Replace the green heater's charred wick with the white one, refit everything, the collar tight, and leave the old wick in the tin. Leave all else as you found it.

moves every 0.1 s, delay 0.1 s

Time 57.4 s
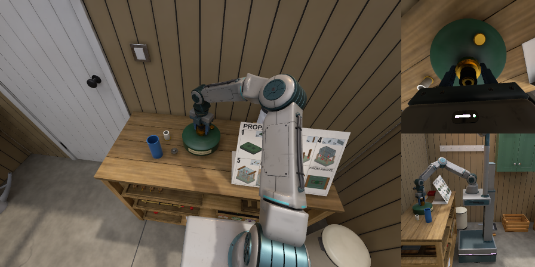C549 R505670399500600501585500447058e560572341 E506549

R499503499500500500512
hold
hold
hold
R500499499499513500500
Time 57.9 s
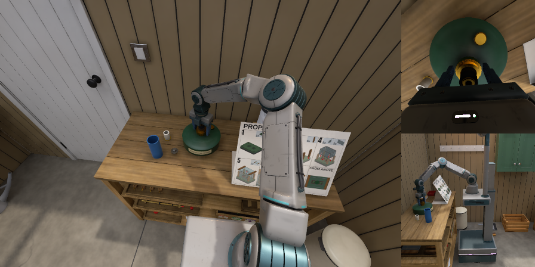C549 R505671398500600501585500447070e560572341 E506549

R500499500500535500500
R500499500500552500500e488490496
R500500500500559500500
R501500500500559500500
R500499500501559500500
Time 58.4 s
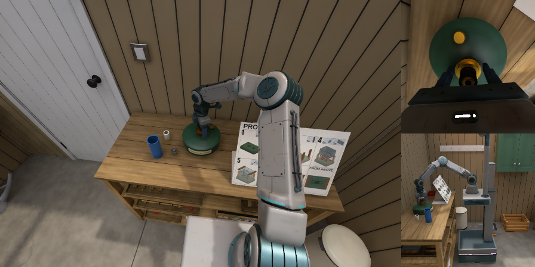C549 R505671398500600500528500404070e555569340 E506549

R500499499501559500500
R500499500500559500500
R500500500500559501500e485493496
R500500500500559501500
R500499500500560500500
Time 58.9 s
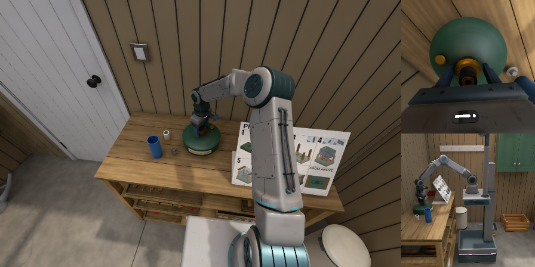C549 R505671398500600500424500435070e545563336 E506549

R500499500500560500500
R500500500501559500500
R501500500501559500500
R500499500500559500500
R499499500500559500500e484497495
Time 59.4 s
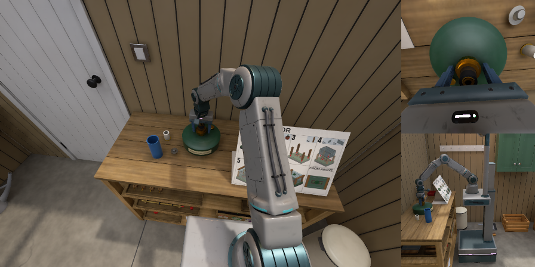C549 R505670398500600500403500524070e536560334 E506549

R500499500500559501500
R501500500501559501500
R500500500501559500500
R499500500500559500500
R500499500500559500500
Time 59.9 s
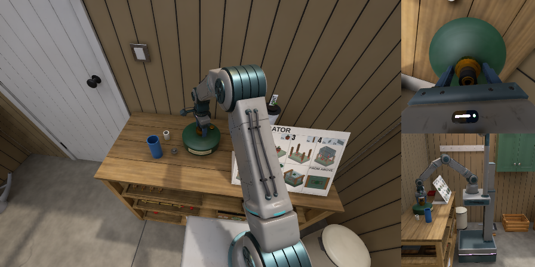C549 R505670398500600500472500596070e527559331 E506549

R501500500500559500500
R500500500500546500500
R500500500500524500500
hold
hold
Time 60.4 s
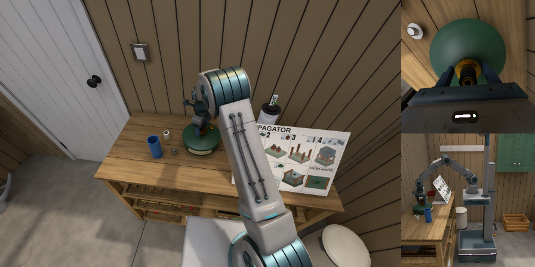C549 R505670398500600500545500590070e519559329 E506549

R500500500501500500460
R500500500501500500460
R500500500500500500460
R500500500500499500490
R500500500500487500490
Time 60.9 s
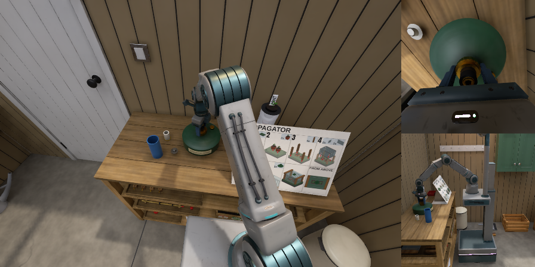C549 R505670398500600500545500590057e519559329 E506549

R500500500500465500490
R501500500500448500500
R501500500500442500500
R501500500500441500500e523501507
R501500500499441499500
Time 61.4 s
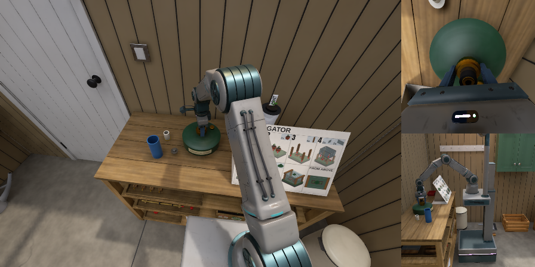C549 R505670398500600500474500596057e524558330 E506549

R500500501499441499500
R500501501499441499500
R500501501499440500500
R500501501499440500500
R500501501500441499500
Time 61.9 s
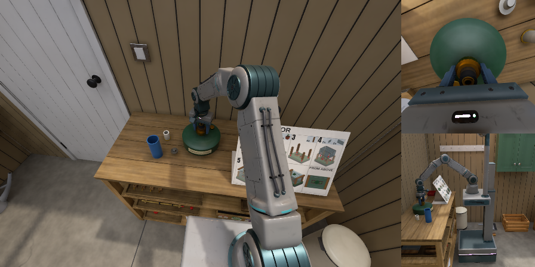C549 R505670398500600500401500515057e537560334 E506549

R500501501500441499500e520506507
R500501501500441499500
R500502501500441499500
R500502501500441500500
R500502500500440500500
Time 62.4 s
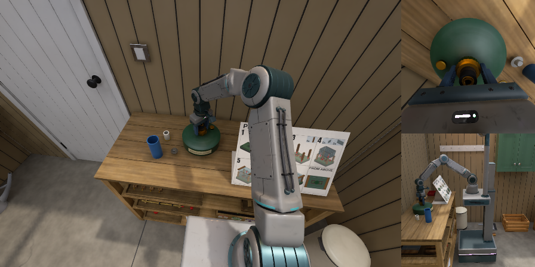C549 R505670398500600500430500429057e545562336 E506549

R500502500500440499500
R500502500500441499500
R500502500500441500500e518514507
R499502500500441500500
R499503500499441500500
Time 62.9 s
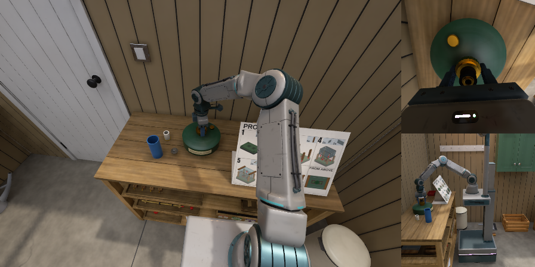C549 R505669398500600500536500407057e555568339 E506549

R499503500499441499500
R500501500500453500500
R500499499500475500500
R500498499
hold
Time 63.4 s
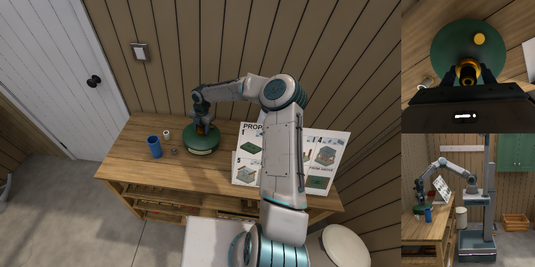C549 R505669398500600500585500447057e560571340 E506549

hold
hold
R500491500
R500482500
R500476500e504492495
R500477499e504492495
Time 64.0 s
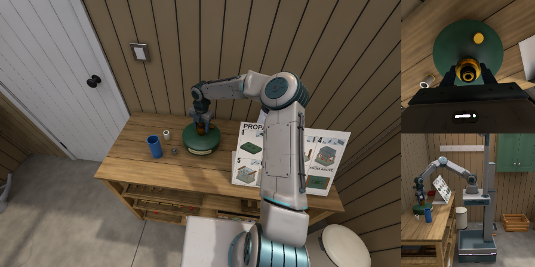C549 R505664398500600500584500446057e560570339 E506549

R500477500
R499477498500501500500
R493484486500506500500
R487494473500514500500
R481506461500522500500
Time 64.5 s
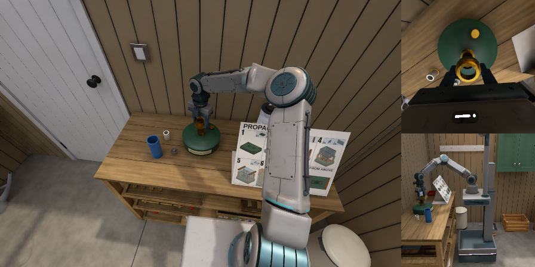C549 R503655393500600501579500439057e559562334 E506549

R479515457500529500500
R478521455500535501500
R478523455500538501500
R478525456500539500500
R479527458499538500500
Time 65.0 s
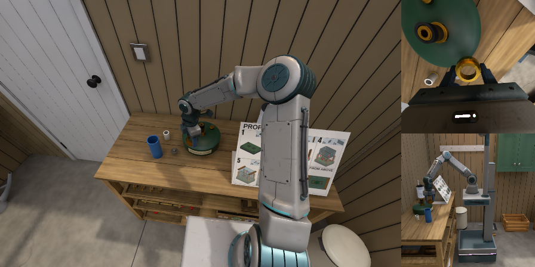C549 R493664373500600501537501407057e551554329 E506549

R481533462500537500500
R485538467500535501500
R488541476500529501500
R493539485500522500500e474516510
R497530493500513500500
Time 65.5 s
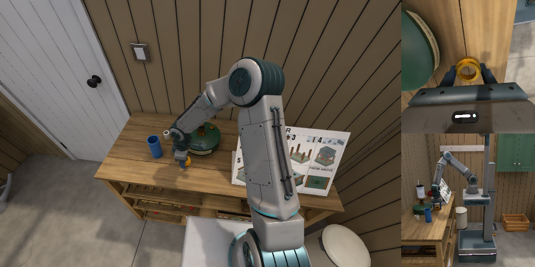C549 R485684356500600500476500403057e531556329 E506549

R499520498
R500513500
R500510500
R500506500
hold
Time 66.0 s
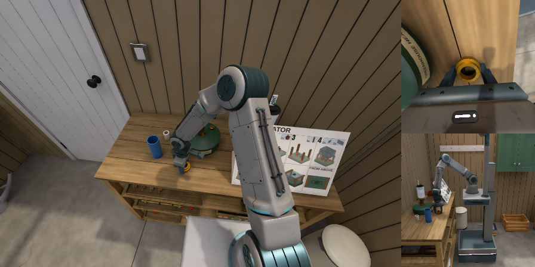C549 R484691355500600500472500404057e528559332 E506549

hold
R500504500500500500522
hold
hold
hold
R499494499
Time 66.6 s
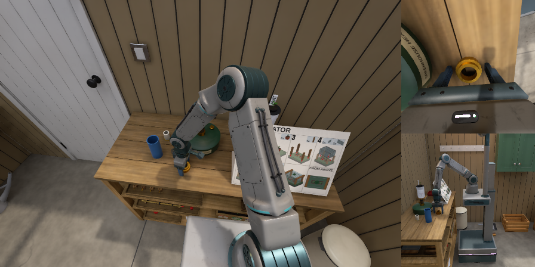C549 R484691355500600500472500404078e528560332 E506549

R499481499
R501463502500505500500
R504449505500514500500
R507445513500525500476
R511448522500533500500
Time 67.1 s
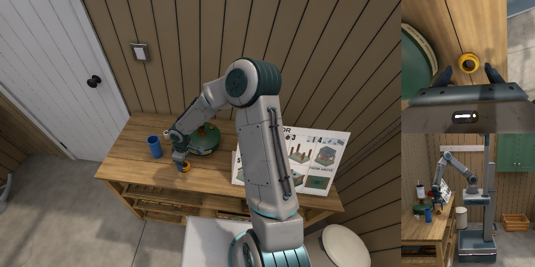C549 R485678356500600500464500407079e533552326 E506549

R516456533500537500500
R520464541500538500500
R523472546500535500500
R524477549500528500500
R525482550500519500500
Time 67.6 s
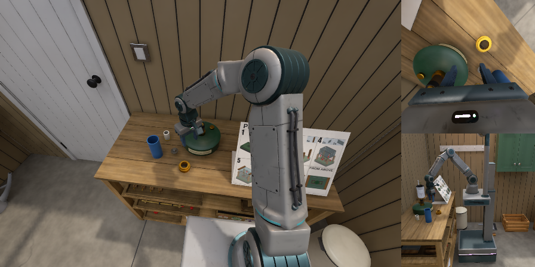C549 R494656376500600500414500449055e539545320 E506549

R526485551
R523492545
R517501534
R510506520
R504504508
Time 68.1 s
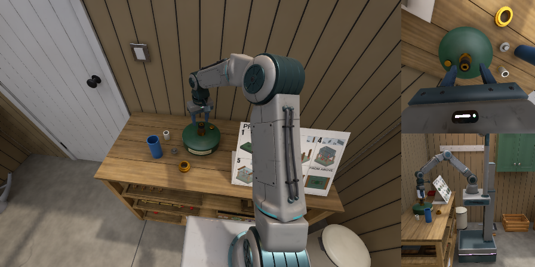C549 R505652397500600500409500460055e542553328 E506549

hold
hold
hold
hold
R499508499
R499517499e501508507
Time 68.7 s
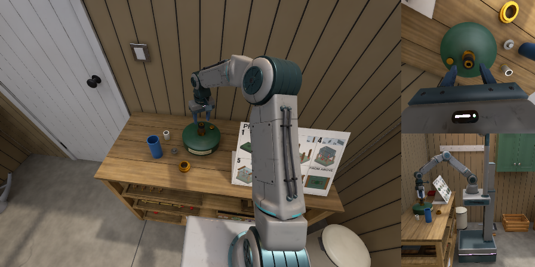C549 R506652398500600500409500459055e542554329 E506549

R499521500
R500519501
R500515500
R500512500
R500507500
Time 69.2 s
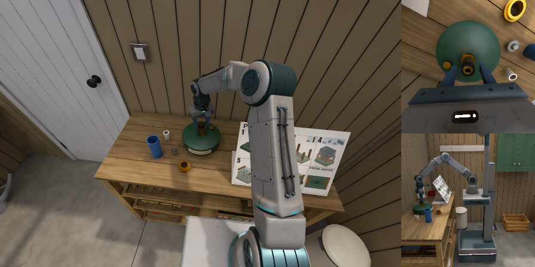C549 R505661398500600500409500459055e542557332 E506549

hold
hold
R500499500500500500460
R500499500500500500460
R500500500500500500460
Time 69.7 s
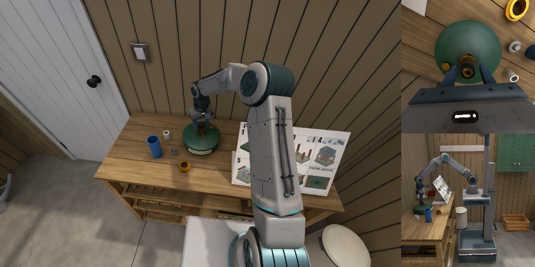C549 R505663398500600500409500459041e542558333 E506549

hold
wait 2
R501492500
R501483500
R500477500
R500476499
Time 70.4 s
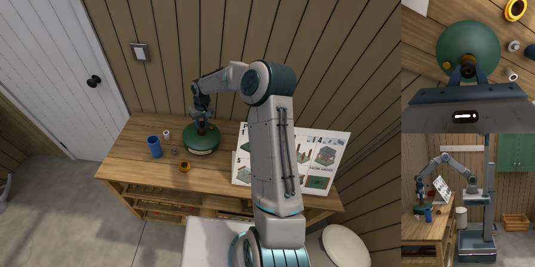C549 R505658398500600500409500459032e542555331 E506549

R499476500
R502475499500501500500
R514474497500504500500
R529473494500507500500
R543475491500511500500
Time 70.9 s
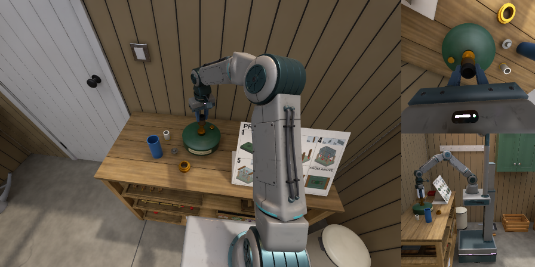C549 R507647398500600500408500461032e544551326 E506549

R550479490500513500500
R553483489499515500500
R555484489499516500500
R555485489500518500500
R555485489500518500500e519488480
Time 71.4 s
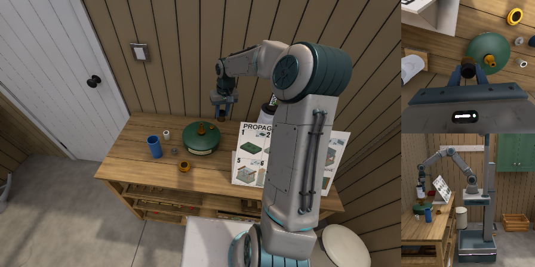C549 R535636392500600500401500487032e554540313 E506549

R555486489500519500500
R555486489500520500500
R555486489500521500500
R554486489500521500500
R556489490499521500500
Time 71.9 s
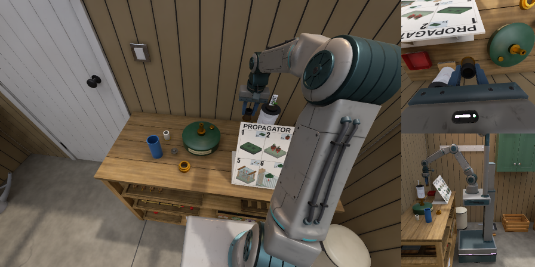C549 R562629387500600501402500522032e562536304 E506549

R556492492499521500500
R557498495500521499500
R557503497500521499500
R556510499500521500500
R555516503500520500500
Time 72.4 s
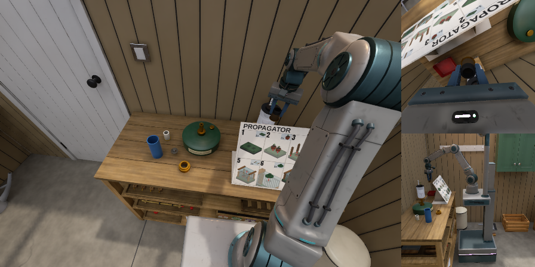C549 R588627384500600500415500553032e568537304 E506549

R553522506500520500500
R550527508500520499500
R546532510501519499500
R542536510501518499500
R538541509501517500500e525531520
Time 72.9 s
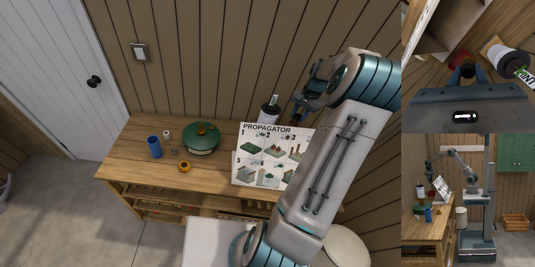C549 R615638387500600500439500580032e579547313 E506549

R532545509500516500500e523533519
R524550507500514500500
R517551505500513499500
R510543503501510499500
R505531502501506499500
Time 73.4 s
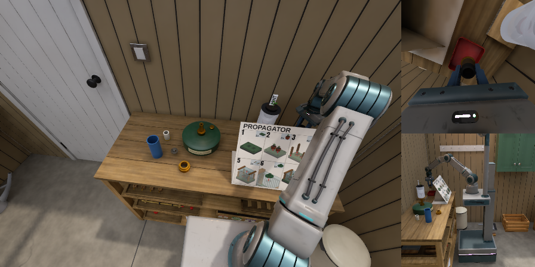C549 R630662390500600499463500593032e589564323 E506549

R501516500
hold
R500500500500500500500
hold
R500500500
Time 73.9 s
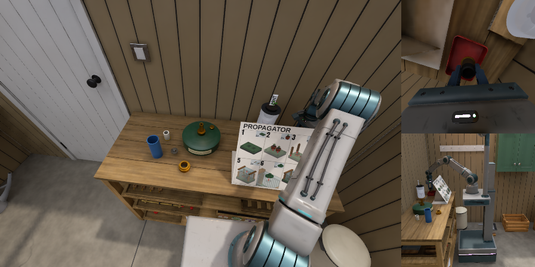C549 R631670391501600500468500595032e591568326 E506549

hold
R500501499
R501512499
R501524498
R501528498
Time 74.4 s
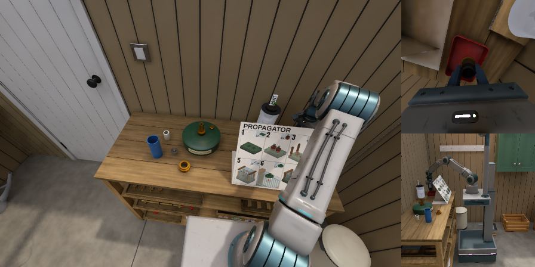C549 R631673391500600500468500595032e591569326 E506549

R501524499
R500518500
R500513500
R500507500
hold
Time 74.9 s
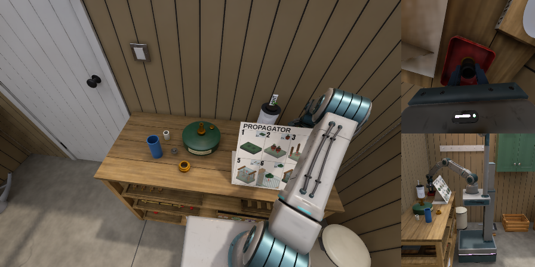C549 R631684390500600500469500595032e593574329 E506549

R500501500
hold
R500501500500500500512
hold
hold
hold
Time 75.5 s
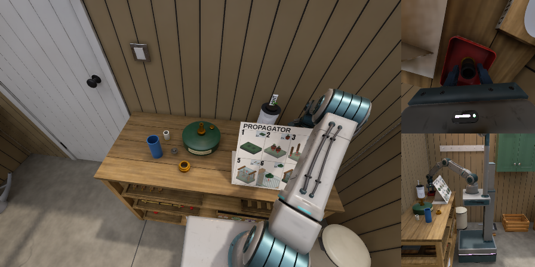C549 R631684390500600500469500595044e593575329 E506549

R500497500
R500486500
R500472500
R500457500
R499448500500500500511
R498443500500498500500
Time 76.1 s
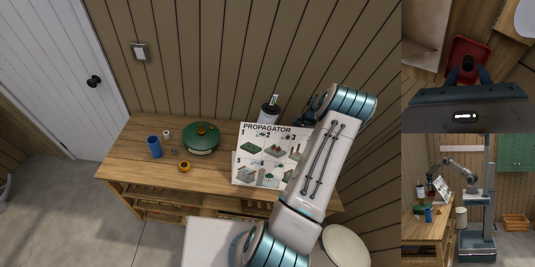C549 R631671390500600500468500595048e590566325 E506549

R495443499500495500500
R488445499500493500500
R480447499499493501500
R470453498499492501500
R462459497500491500500
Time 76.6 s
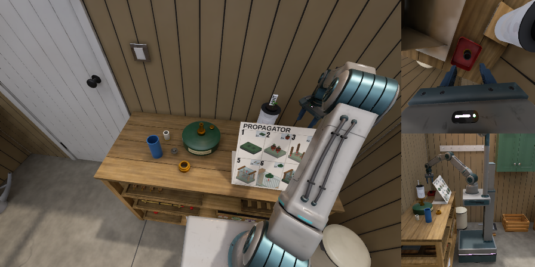C549 R625643390500600500460500592055e583553317 E506549

R454468496500490500500e478473482
R449474496500490500500
R447480497499490500500
R446482497499490500500
R445485498500489500500
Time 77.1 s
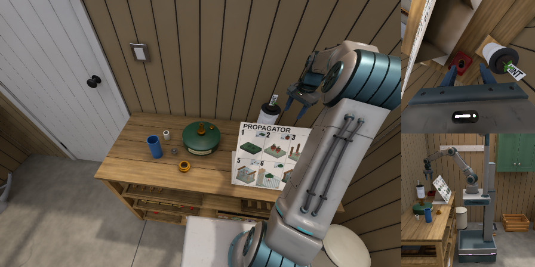C549 R604630388500600500446500584055e573543310 E506549

R444489498500489501500
R443493500500488501500
R443496501499488500500
R443500503500488500500
R443503504500488500500
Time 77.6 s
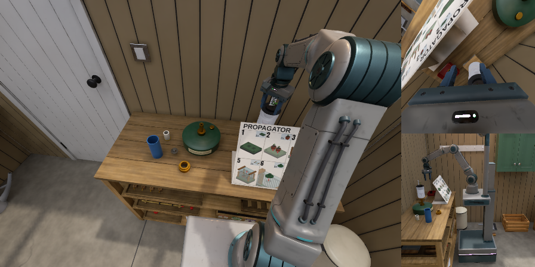C549 R575624388501600500430500571055e561536306 E506549

R444507505500488501500
R444510506500488501500
R445513506500488500500
R445515507500488500500
R446516508500488500500e487510517
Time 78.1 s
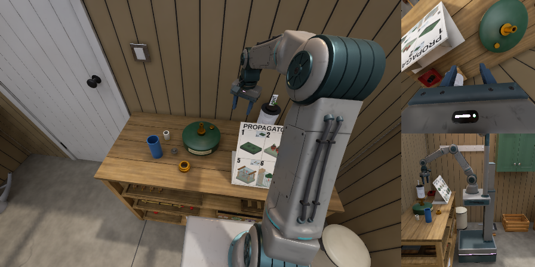C549 R543629390500600500415500553055e551538310 E506549

R446517508500488500500
R446517508500488500500
R446518508500488500500
R446517508500488500500
R446517508500488501500
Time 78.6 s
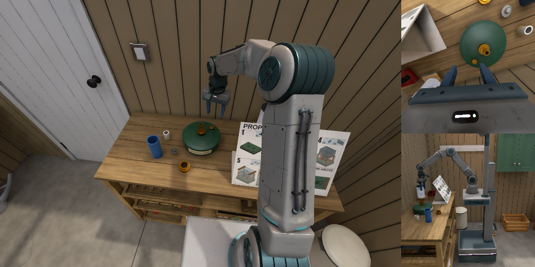C549 R516638395501600500406501533055e542545320 E506549

R446517508500489501500
R446518508500489500500
R446517508501490500500
R446517508501490500500
R447517508500490500500
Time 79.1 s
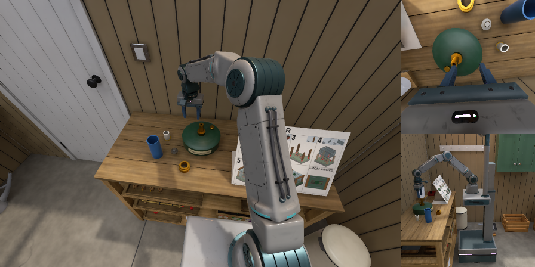C549 R488647399500600500401500515055e528556329 E506549

R447520507500490500500
R449525507500491501500
R453531506501492501500
R462539506501493500500
R472544505501493500500e480539513
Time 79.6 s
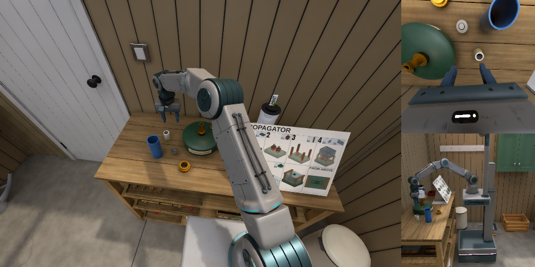C549 R462659402500600500400500499055e512575337 E506549

R484540503
R493530502
R499516500
R500506500500500500500
R501500500
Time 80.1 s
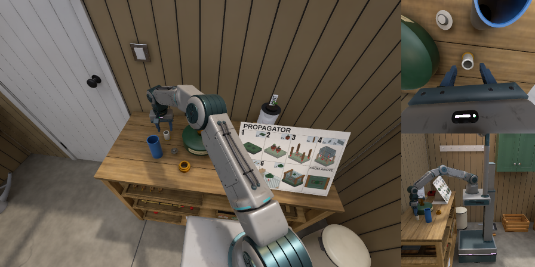C549 R456675403500600500400500494055e509584340 E506549

hold
hold
hold
R501508500
R501516500
R501520500
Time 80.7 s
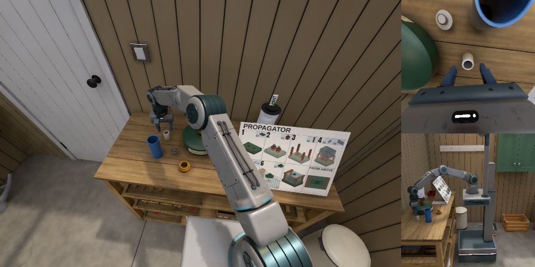C549 R457677403500600500400500494055e508586341 E506549

R500517500
R500514500
R500511500
R500506500
hold
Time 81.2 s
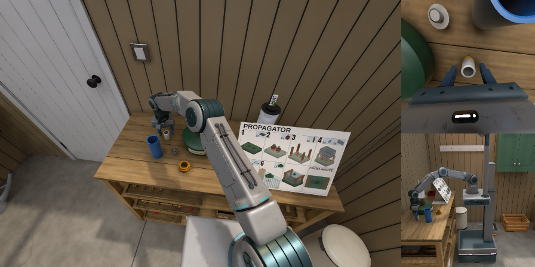C549 R457684403500600500400500494055e508589341 E506549

hold
R500500500500500500460
R500500500500500500460
R500500500500500500462
hold
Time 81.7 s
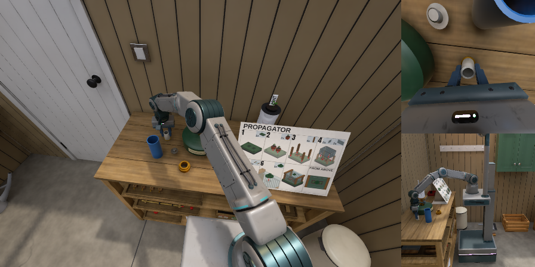C549 R457684403500600500400500494032e508590341 E506549

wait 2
R500487500
R502473499500499500500
R507458499500498500500
R514452498500497500500
R523451498500496500500
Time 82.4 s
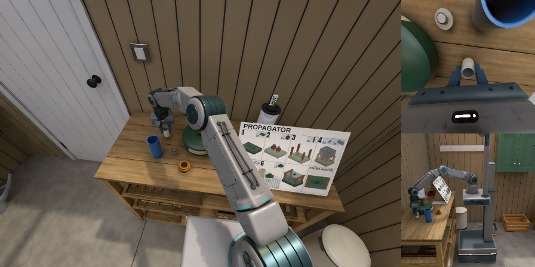C549 R458673403500600500400500492032e511580339 E506549

R532456496499496500500
R540463496499496500500
R545469496499495500500
R549474495500495500500e537469489
R551477494500495500500
